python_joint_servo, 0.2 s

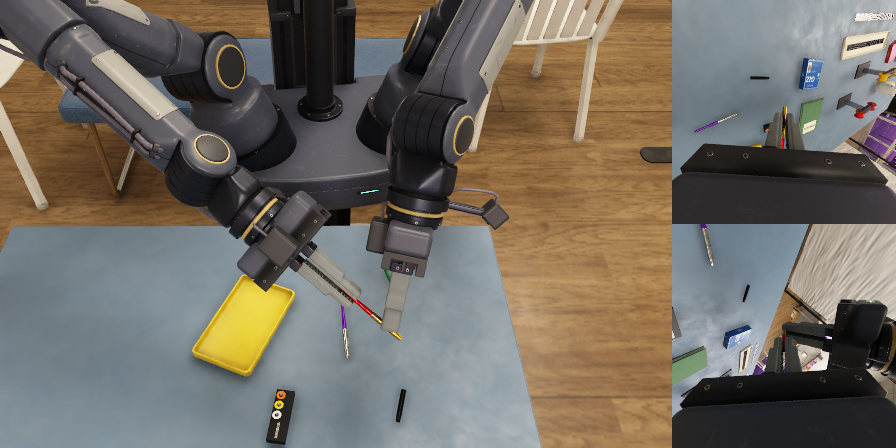R joints 34 35 52 113 23 3 -31, 536 -39 171, 56 69 -46, -30 69 66, 3. L joints -19 34 8 95 141 -31 118, 566 9 152, 50 -25 -83, 79 -27 55, 6. Torso joints 423. Camera 972 -117 750, -68 10 -72, 14 99 0
right.servo_j([0.590, 0.616, 0.901, 1.974, 0.409, 0.050, -0.547])
right.gripper.move(0.003)
left.servo_j([-0.324, 0.586, 0.139, 1.654, 2.464, -0.539, 2.068])
left.gripper.move(0.006)
torso.move(0.423)

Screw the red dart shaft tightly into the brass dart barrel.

right.servo_j([0.578, 0.612, 0.883, 1.974, 0.633, 0.055, -0.303])
right.gripper.move(0.000)
left.servo_j([-0.324, 0.586, 0.139, 1.654, 2.464, -0.538, 2.068])
left.gripper.move(0.000)
